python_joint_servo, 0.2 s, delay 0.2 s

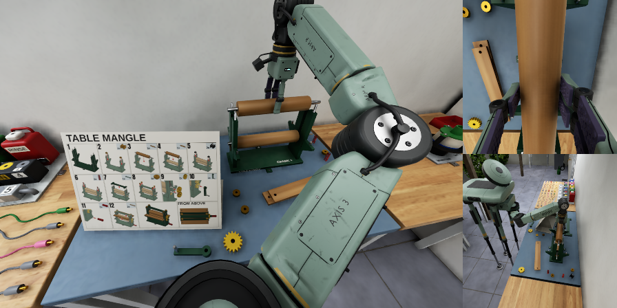R joints 64 113 -71 68 -74 115 -79, 722 -251 263, 0 0 -100, 100 0 0, 49. Torso joints 600. Base. Camera 238 -15 515, 72 -13 -68, -18 -98 0
arm.servo_j([1.122, 1.964, -1.233, 1.192, -1.298, 2.006, -1.373])
arm.gripper.move(0.049)
torso.move(0.600)
base.move(0.000, 0.000, 0.000)

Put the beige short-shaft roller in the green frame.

arm.servo_j([1.157, 1.917, -1.244, 1.277, -1.310, 1.965, -1.348])
arm.gripper.move(0.039)
